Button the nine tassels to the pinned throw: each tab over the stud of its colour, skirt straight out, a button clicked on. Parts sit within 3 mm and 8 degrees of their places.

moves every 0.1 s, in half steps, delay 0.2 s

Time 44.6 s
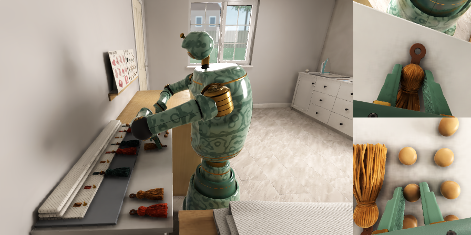C523 R470644536490594533596500529023e488583589 L476643480534594504513500401029e468578408

R500468500 L495448486500514500500
R496454496500498500500 L483454465500534500500
R492448488500494498500 L470468441500554500500e499482480
R481454469500486498500 L459484416500574498500
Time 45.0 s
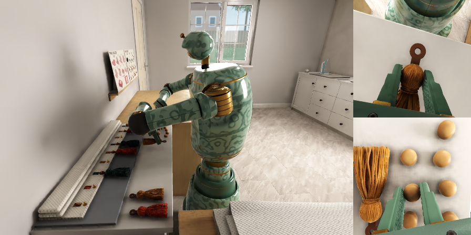C523 R470638536489594532595500530023e486579589 L474632476534594500501500400029e466570405

R466466451500476500500 L452496402500588498500
R451482432500466502500 L446502396500594500500
R445494420500460500500 L446502394500596502500e512506454
R441498414500456500500 L448500392500598502500e518514445
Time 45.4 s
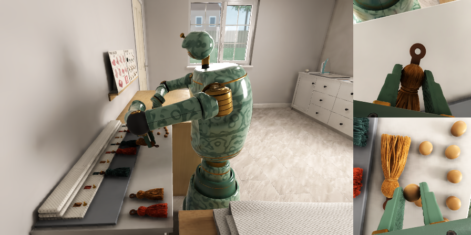C523 R463631526485594530589500546023e478575582 L464630457528594481443501418029e468569398

R440500411500456502500 L448500394500596500500e525520439
R442500412498456502500 L448500396498596500500e535528431
R440500411498456502500 L448502394500596502500e547542424
R439500413498456502500 L448502394500596502500e563554419
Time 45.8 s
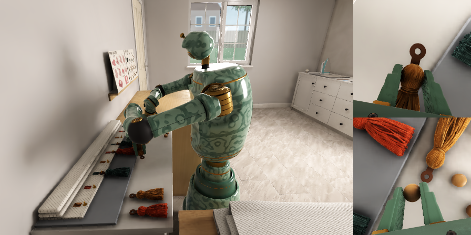C523 R451631510477594526573499569023e472579570 L454630437512594469406501467029e471571388

R441500414498456502500 L448502394500596502500
R445500418498460502500 L450500400500590502500
R447500422500460502500 L452502404500586502500
R447500424500460502500e503524436 L454502406500584502500
